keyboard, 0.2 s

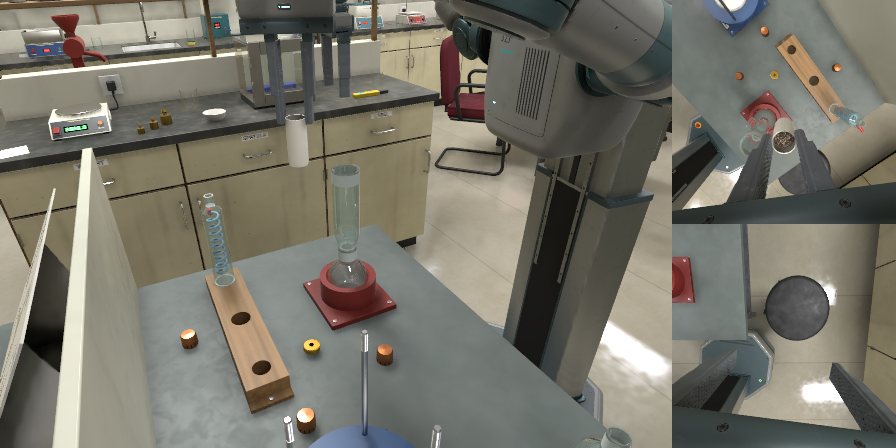R -8 245 1115, 0 100 0, -28 0 96, 128. L -69 190 674, -1 100 0, -100 -1 8, 32. Base. Camera 1381, -2 50 87, 100 3 0

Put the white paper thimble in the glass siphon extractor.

L> d33 r4 w16 x4
